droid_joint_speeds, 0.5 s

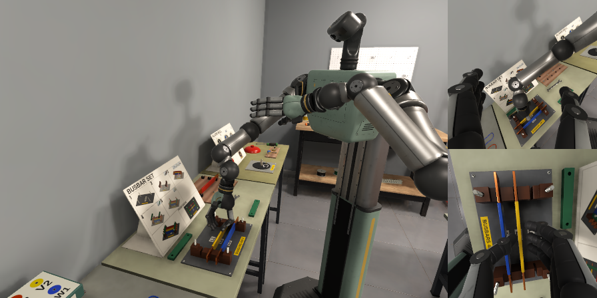R joints 51 8 -61 63 -70 -48 160, 603 -6 933, 22 7 -97, 76 -64 13, 14, tips 0 -17 145, 23 13 146, 0 14 147, -23 14 147. L joints 42 52 -14 144 -65 0 163, 434 49 1381, 37 -85 -37, -88 -21 -42, 126, tips 0 76 145, 23 -74 147, 0 -74 147, -23 -74 147. Torso joints 933. Base. Camera 906 837 1548, -34 -89 -31, -93 36 1

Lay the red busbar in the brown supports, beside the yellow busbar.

[-0.10, 0.45, 0.16, 0.56, -0.30, 0.09, 0.20, 0.86, 0.000, -0.003, 0.000, 0.000, 0.003, 0.000, 0.000, 0.002, 0.000, 0.000, 0.002, 0.000, 0.00, 0.00, 0.00, 0.00, 0.00, 0.00, 0.00, 0.00, 0.000, 0.000, 0.000, 0.000, 0.000, 0.000, 0.000, 0.000, 0.000, 0.000, 0.000, 0.000, 0.001, 0.000, 0.000, 0.000]
